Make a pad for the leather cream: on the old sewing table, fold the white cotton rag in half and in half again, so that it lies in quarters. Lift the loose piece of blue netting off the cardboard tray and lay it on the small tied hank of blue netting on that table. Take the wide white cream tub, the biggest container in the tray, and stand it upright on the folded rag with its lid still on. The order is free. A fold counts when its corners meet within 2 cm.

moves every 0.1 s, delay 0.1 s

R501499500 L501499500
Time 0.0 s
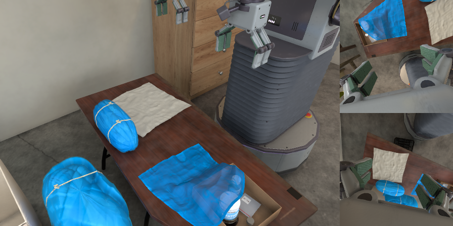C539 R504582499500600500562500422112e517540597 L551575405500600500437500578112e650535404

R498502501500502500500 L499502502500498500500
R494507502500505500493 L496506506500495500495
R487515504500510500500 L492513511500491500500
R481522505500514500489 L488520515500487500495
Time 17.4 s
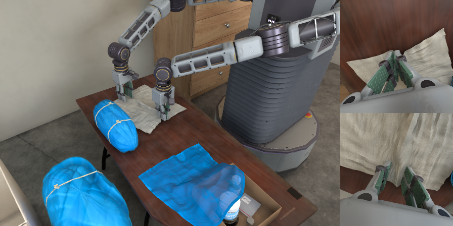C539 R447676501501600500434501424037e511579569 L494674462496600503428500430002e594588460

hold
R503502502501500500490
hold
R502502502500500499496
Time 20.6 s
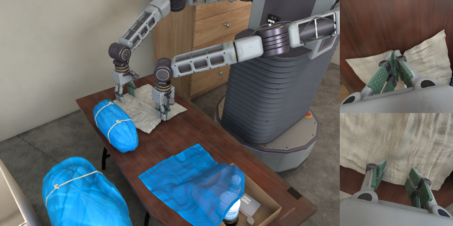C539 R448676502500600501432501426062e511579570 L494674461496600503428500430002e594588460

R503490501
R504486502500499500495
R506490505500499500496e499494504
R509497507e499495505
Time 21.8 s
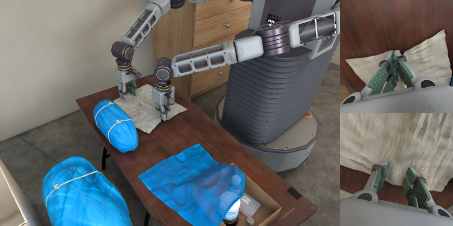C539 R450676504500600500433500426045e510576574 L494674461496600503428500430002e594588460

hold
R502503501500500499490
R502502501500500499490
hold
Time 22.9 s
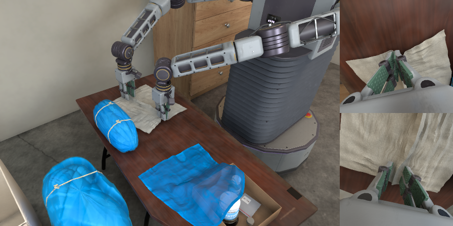C539 R450676504500600500433500426023e510576574 L494674461496600503428500430002e594588460

R502503501500500500491
hold
hold
hold
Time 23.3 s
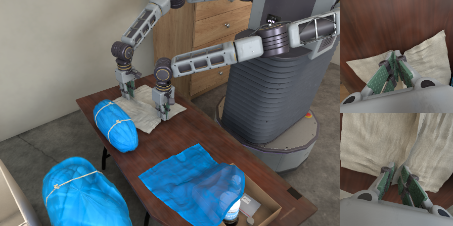C539 R450676504500600500433500426017e510576574 L494674461496600503428500430002e594588460

R502503501500500499494
R502504501500500499494
hold
R502503500
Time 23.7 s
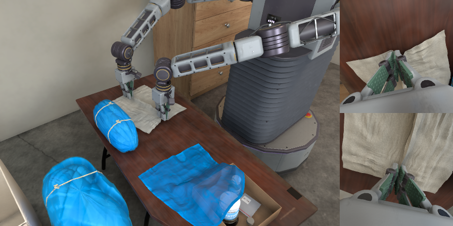C539 R450676504500600500433501426005e510576574 L494674461496600503428500430002e594588460

hold
R502503500500500500500
hold
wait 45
R502490499 L503490498
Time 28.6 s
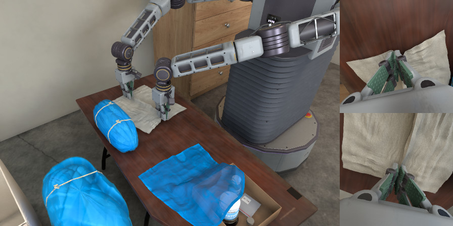C539 R450676504500600501433501426005e510576574 L494674461496600503428500430002e594588460

R503477497 L504479496
R504464492498501501495 L505467491499500502500
R506459489498501502500 L506461487498500503500
R508457483497502503500 L507458479497500503500
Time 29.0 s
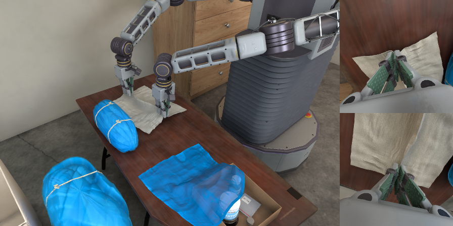C539 R451669503500600500432500426003e510572576 L495667460495600502429498430002e595581451

R509458476496502504500e499492499 L508460473496500504500e511467473
R511462470496502504500e501483491 L509463465495500505500
R512467465496502504500e502481483 L510466461494500506500
R511468461495501505500e502487482 L511470459494500506500
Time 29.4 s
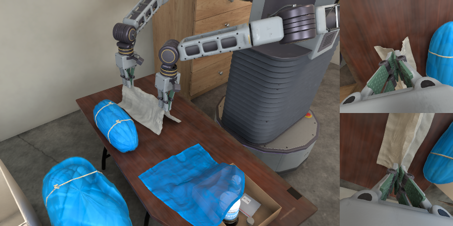C539 R454652493495600494430492429003e510565577 L498650448488599496429489431002e601564437

R511472462495500505500 L511473460494500506500
R509477469496500504500 L508477468495500505500
R506484478497500503500 L506483478496500504500
R503491488 L504491488
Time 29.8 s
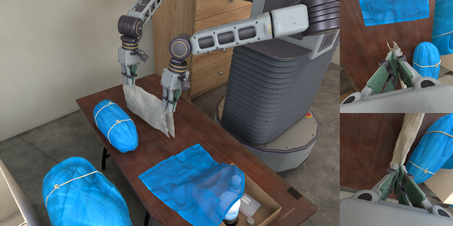C539 R458641478489599489431484430003e511559571 L501640433480597488430478432002e610554426

hold
R501498500
hold
hold
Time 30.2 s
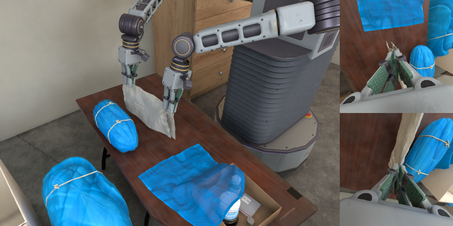C539 R459638474487598487431482430003e511559570 L502637429478597486431474432002e611552425

hold
L502498500
L503497500
hold
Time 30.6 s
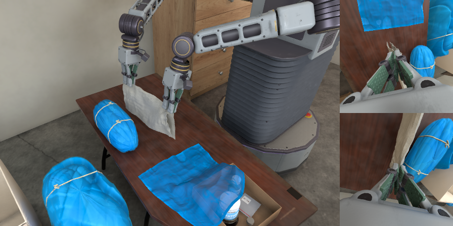C539 R459638474487598487431482430003e511559570 L502637429478597486431475432002e611552425

hold
R501498500
hold
hold
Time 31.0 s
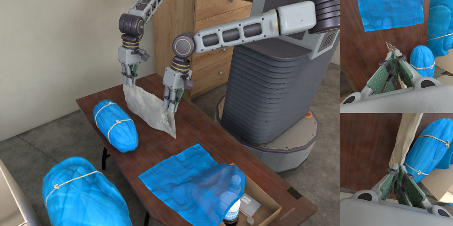C539 R459638474487598487431482430003e511559570 L503636429478597486431474432002e612552424

hold
hold
hold
hold
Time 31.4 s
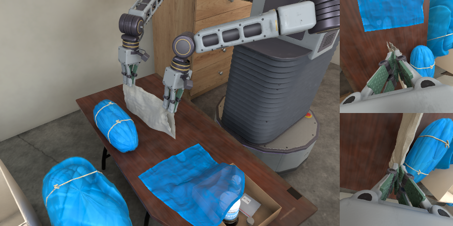C539 R459638474487598487431482430003e511559570 L503636429478597486431475432002e612552424

hold
hold
hold
hold
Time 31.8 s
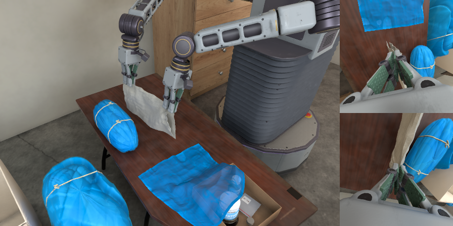C539 R459638474487598487431482430003e511559570 L503636429478597486431475432002e612552424

R504503503498500502500 L504503503497500502500
R508509507497500504500 L508510507495500505500
R512517513495500506500 L513517512492500509500
R516522516493500508500 L518522515490500511500
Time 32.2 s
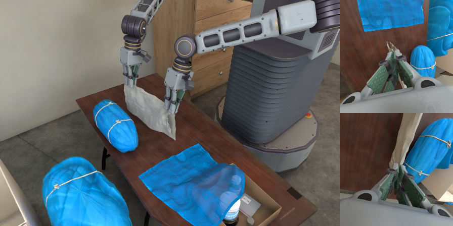C539 R460641475484598485431478431003e511559573 L504639430475595483432470433002e613550424

R520524519492500508500 L521524519490500511500
R521522520492500507500 L522522520490500510500
R521521520493500507500 L522521521490500509500e491490517
R522521521493500507500e503505526 L523521521490499509500e488496518
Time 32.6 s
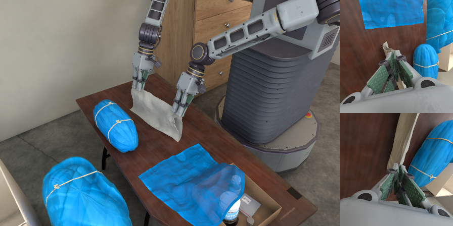C539 R467650482475594476434465433003e511560588 L511648437462588470437452439002e613543426

R522520521493500507500 L523522521490499510500e487502517
R523520522493500507500 L524522521490500510500
R523522522493500507500 L524522522490500510500e488524505
R523522522493500507500 L523521522491500511500e488532502
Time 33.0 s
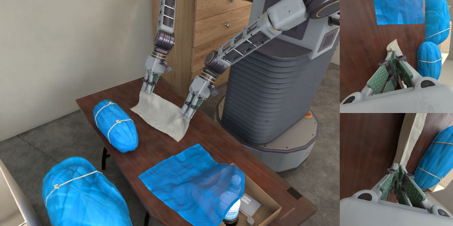C539 R476659491465587466439451438003e513564600 L520658446450576458445435447002e608543433

R522520521493500507500e509528529 L522521521491500511500e492519502
R519518519494500507500e510529527 L520519519491500509500e485529514
R515514515495500506500e509523520 L516515516492499507500e489530509
R510506509496500504519e507514513 L511507510495499505519e496525500
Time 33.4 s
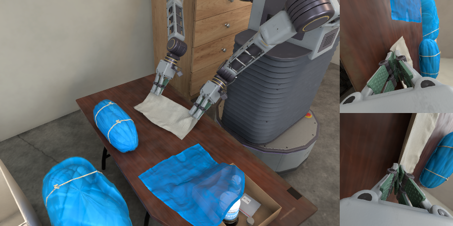C539 R487670501456579457445438444003e517574613 L530669456439560448457420459002e603555436

R506499504 L506498504e501512495
R502493503500500500500 L503492501500500500500e502498497
R504492504502500498500 L504493503503500498500
R508495507504500496500 L508496507506500494500
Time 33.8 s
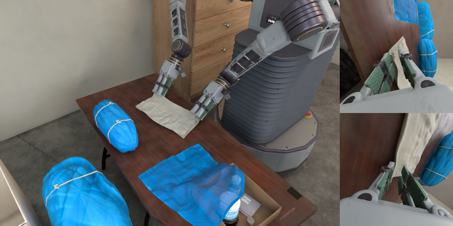C539 R489671504454576454447435446022e519577617 L533669459437555445461416462022e602560436

R512496510507500494500 L512497511509500491500
R513494512508500493500 L513494512511500489500
R512491512509500492500 L512490511512500488500
R509486509509500491500 L509485508512500487500
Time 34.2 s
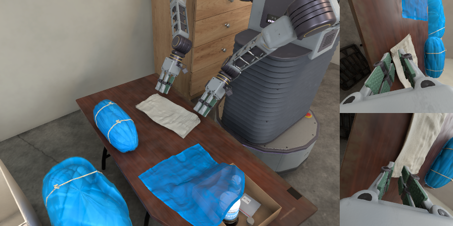C539 R493670507459582460442443442022e520575620 L537668463443566451453425454022e606556431

R505479505509500491500 L505479504512500488500
R503477502508500492500 L502477501511500490500
R502481500506500494500 L501480500508500492500
R501487500504500496500 L500486500505500495500
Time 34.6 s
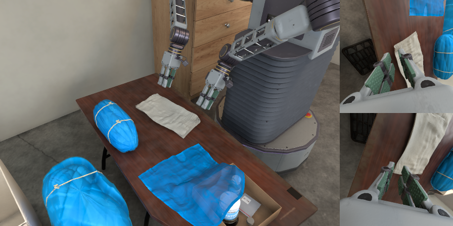C539 R496663511470591471436458436022e520571620 L540662466456582464441444442022e613549424

hold
hold
R501498499
hold
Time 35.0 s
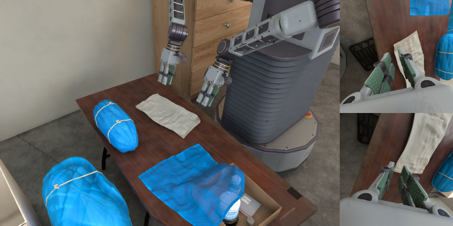C539 R496659511475594475434465434022e519570619 L540657466461587470438451439022e615547422

hold
R501498497500503499503 L504496495499503499503
R502497493500507498508 L507493488499506497508
R503495487501511497500 L510489479498510496500e517487488
R503494484501514496505 L514487473498513495506e523482486
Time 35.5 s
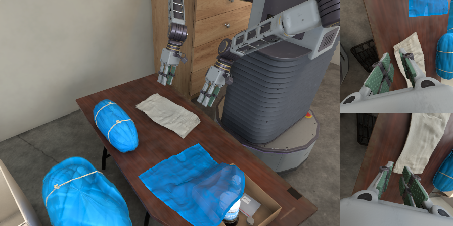C539 R496659509475594476430466437030e518570617 L541656463462588470434452442030e617545421

R503493482501517495500e489494472 L517485469497515494500e530486480
R504493481500518495505e490494471 L517484468497517494506e536496473
R504493480500518495500 L517484467497517494500e539501472
R503493480501518495506 L517484467497517494506e540507473
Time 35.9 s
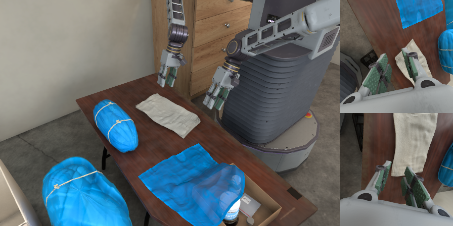C539 R497657503477596482417471453038e514567606 L547651453463589474421455458038e630540412

R503493480501518495500 L517485467496517494500e542512473
R504493480501518495505 L517485466496517494506e540510478
R504494480500517494500 L517484466496517493500e537506484
R504494480500517494506 L517484467496517493506e536508486
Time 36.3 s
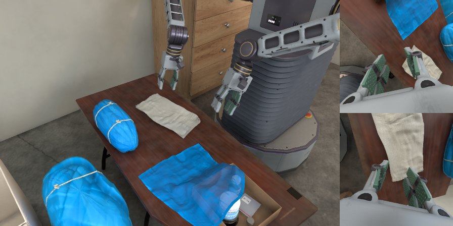C539 R499655493481598490404479480052e511566594 L555644436465592480409462485054e649543401

R504493481501518495500 L517484467496517494500e535507489
R504493480501518495505 L517484467496517494506e532504492
R504493480500518495500 L517484467496517493500e531509492
R503493480500518495506 L516484468497517494506e528510494
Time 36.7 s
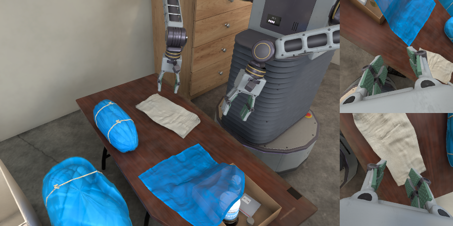C539 R500653484487599496401487506063e510566583 L562638422470594483405471510066e665545396

R503494481500517495500 L517485467497516494500e526507496
R504493481500517495505 L517484466496517494506
R504493482501517495500 L517484467496517493500
R503494483501516495500 L517484468496517493506
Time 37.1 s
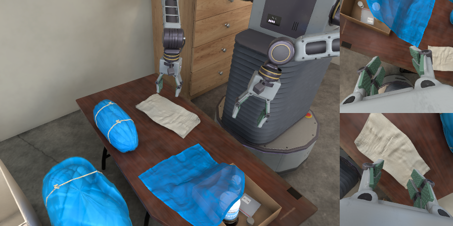C539 R501650475494600499405495532074e510566573 L569631408474596486408481535078e678548394

R502495487500512496500 L517484468496517493500
R502497492500508498500 L517484468496516494505
R501497496500504499500 L516484469496516494500e510497502
R501498499499501500503 L514485471496515494500e507496502
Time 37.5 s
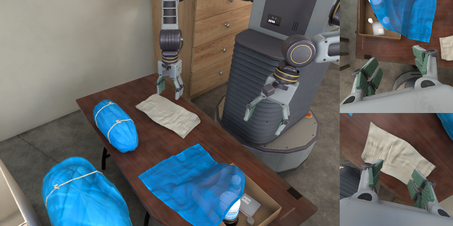C539 R502649470500600500413500549074e511567567 L576626395480597487417490556086e687549394

L511488478497512495503
R500499501500500500500 L507492486498508497500
L504495493
hold
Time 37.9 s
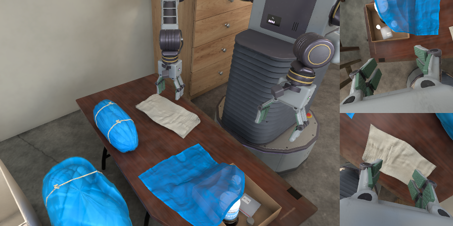C539 R502649469500600500414500551077e511568567 L581621383484598486431499572092e690548395

R500498501
hold
hold
hold
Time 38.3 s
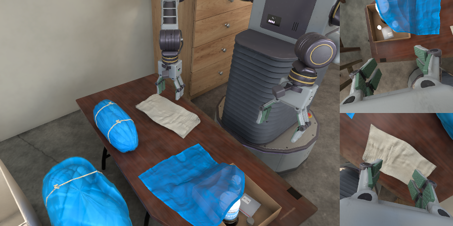C539 R502649469500600500414500550077e511568566 L582620383485598486431500572092e690549395

R499499502 L500499502
hold
hold
L500498501
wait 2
R501506502500502500500
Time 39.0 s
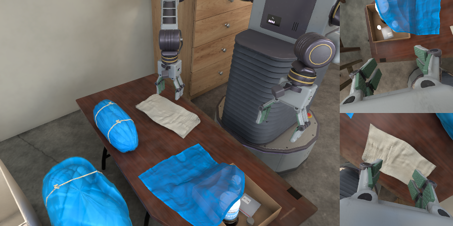C539 R502649469500600500414500550077e511568567 L582621383485598486431500572092e690548395

R501515504500504500500
R501523506499506500500
R500528507499508500500
R500530507500508500500
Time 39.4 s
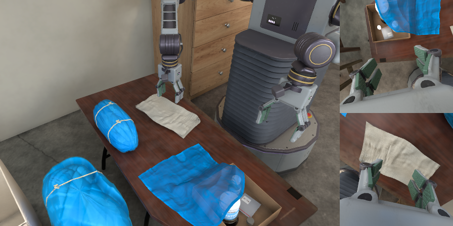C539 R502655470500600500417500555077e511570567 L582621383485598486431500572092e690548395

R501531507500508500500
R501529507500508500500
R501528507500507500500e501510496
R501524504499504500500
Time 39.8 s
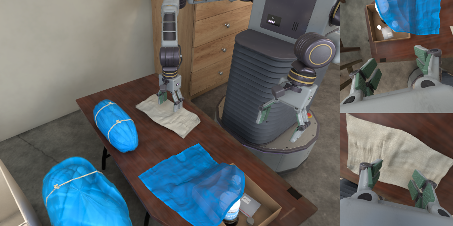C539 R502669473500600500424500565077e511576567 L582621383485598486431500572092e690548395

R500518501499502501500
R500511501 L500498501
R500506501500500500489
hold
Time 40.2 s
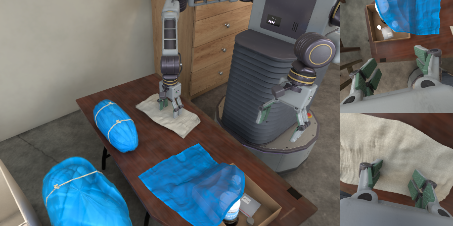C539 R502677474500600500427500568078e511579566 L582620383485598486431500572092e690549395

R501502502500500500490
R502503502500500500490
R501502502500500499490
R501502502500500499490
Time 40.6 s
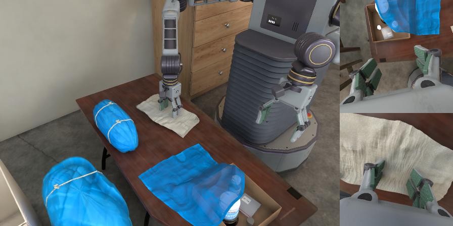C539 R502677474499600500427499568067e511579566 L582621383485598486431500572092e690549395

R501502502500500500490
R501502502500500500490
R501502502500500499490
R501503502500500499490
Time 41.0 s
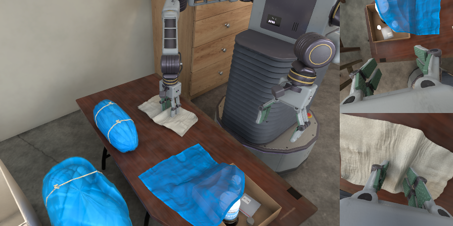C539 R502676474500600500427500568048e511578566 L582621383485598486431500572092e690549395

R501503502499499500490
hold
R501503502500500500490
R501503502500500499490
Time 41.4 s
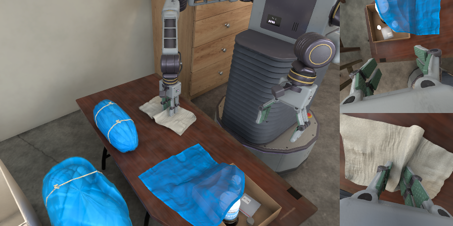C539 R502676474500600500427500568032e511578566 L582621383485598486431500572092e690549395

R501503502500500499490
R501503502500500500505
R501503501500500500497
hold
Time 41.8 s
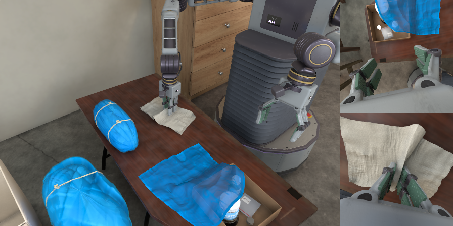C539 R502676474500600500427500568016e511579566 L582621383485598486431500572092e690549395

R501504502
hold
R501503502500500500494
R501504502500500500494
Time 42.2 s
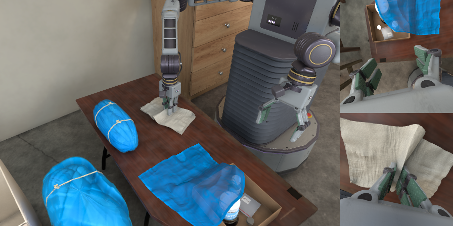C539 R502676474500600500427500568013e511579566 L582620383485598486431500572092e690549395

hold
hold
hold
R501504502500500500490
hold
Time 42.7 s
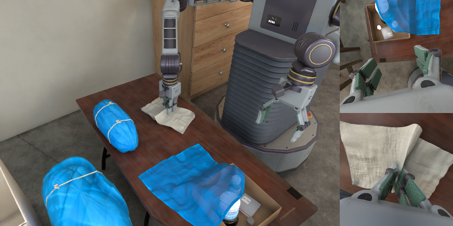C539 R502676474500600500427500568006e511579566 L582621383485598486431500572092e690549395

hold
hold
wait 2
R500491503501500502500
R498478505503500504500
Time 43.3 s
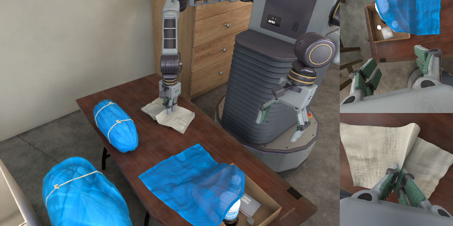C539 R502676474500600500427500568004e511579566 L582621383485598486431500572092e690549395

R494464507507500507500
R491457510510500510500
R488456512512500513500
R486458513513500513500
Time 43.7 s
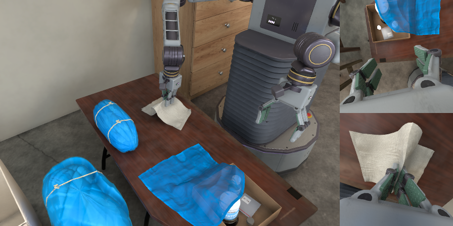C539 R500664477490599509428487568004e511571566 L581620383485598486431500572092e690549395

R486462514513500513500
R487467514512500513500e504479487
R489474511510500511500
R492481507507500507500
